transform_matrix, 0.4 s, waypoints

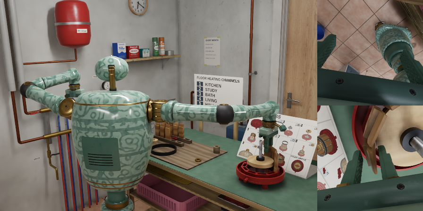R 175 -767 141, 1 -1 -100, -82 57 -2, 28. L 361 376 295, 0 0 -100, 0 -100 0, 110. Base. Camera -1390 -565 714, 95 22 -21, 22 -98 -3
right matrix: -0.570 -0.821 0.012 0.175 -0.822 0.570 -0.009 -0.767 0.001 -0.015 -1.000 0.141; gripper: 0.028
left matrix: 1.000 0.001 -0.001 0.361 0.001 -1.000 0.000 0.376 -0.001 0.000 -1.000 0.295; gripper: 0.110
base: 0.000 0.000 0.000

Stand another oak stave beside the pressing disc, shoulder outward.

right matrix: -0.570 -0.822 0.011 0.174 -0.822 0.570 -0.011 -0.767 0.002 -0.016 -1.000 0.148
